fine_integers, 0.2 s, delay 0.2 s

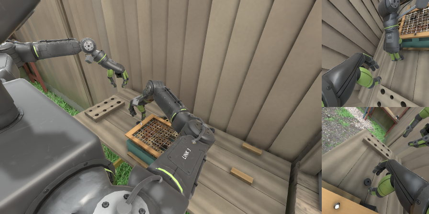R 457 185 67, -1 -1 -100, -1 100 -1, 47, tips 15 16 125, 24 78 126, 7 78 125, -10 40 66, -21 39 60. L 473 326 194, 0 -1 -100, -72 70 0, 25, tips 15 -27 124, 23 -67 125, 6 -67 125, -10 -40 66, -22 -39 60. Base. Camera 38 -282 593, 63 48 -60, 61 -79 1
45720,18509,6675,80,-31355,139,4671,1498,1606,12456,2380,7762,12551,655,7793,12540,-991,4016,6615,-2142,3876,5952,47304,32641,19399,12181,-28899,102,2481,1490,-2688,12414,2347,-6671,12544,605,-6668,12520,-1011,-3993,6627,-2172,-3866,5971,0,0,0

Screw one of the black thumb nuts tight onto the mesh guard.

45849,18502,4246,63,-31412,35,4690,1511,1572,12459,2399,7732,12571,652,7784,12466,-995,4022,6681,-2141,3884,5954,47302,32649,19416,12178,-28897,103,2480,1489,-2673,12413,2343,-6683,12542,602,-6753,12524,-1018,-3999,6598,-2124,-3916,5936,2,-8,-4
